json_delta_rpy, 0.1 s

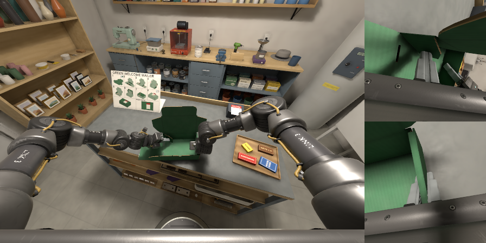R 549 -95 32, 54 2 -84, 2 -100 0, 9. L 575 96 47, 41 -69 -59, 1 -65 76, 0. Base. Head 0 47. Camera 130 0 702, 68 0 -73, 0 -100 0

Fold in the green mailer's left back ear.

{"right": {"grip": 0.00}, "left": {"position": {"x": 0.3, "y": -0.2, "z": 0.1}}}
